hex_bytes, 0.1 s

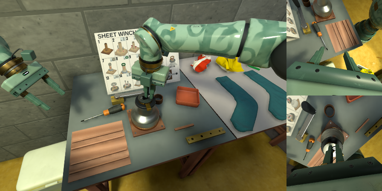R 23 356 353, 0 100 1, 92 0 -39, 10. L -308 344 317, 56 82 -16, -27 0 -96, 63. Base. Head 6 46. Camera 1295, 0 72 70, 100 0 0

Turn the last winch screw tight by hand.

7FD7FC8017F6805A89FFF8008008008008008006D2800800800800800
